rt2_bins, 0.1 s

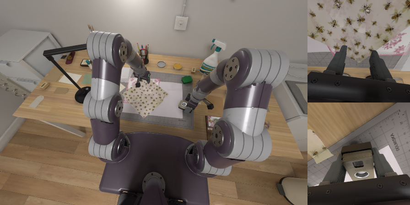R 364 -176 43, 2 5 -100, -92 39 0, 56. L 530 139 73, 31 -7 -95, 23 97 0, 50. Base. Camera 8 8 684, 49 6 -87, 13 -99 0

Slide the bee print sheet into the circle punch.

0 128 128 128 128 128 128 130 138 128 126 129 132 151 119 128 128 128
